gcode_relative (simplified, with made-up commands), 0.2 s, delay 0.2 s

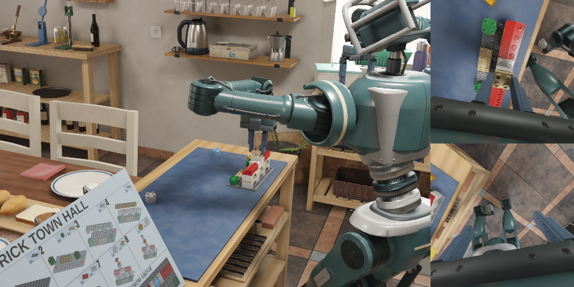R 323 -141 317, 0 0 -100, 0 -100 0, 110. L 339 234 115, 0 0 -100, -77 -64 0, 31. Base. Camera -1013 1104 722, 83 -44 -35, -46 -89 2

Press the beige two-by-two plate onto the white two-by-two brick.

T2 G91 G1 X0.0 Y-2.2 Z-0.1 A0.0 B0.0 C0.0 S0.0
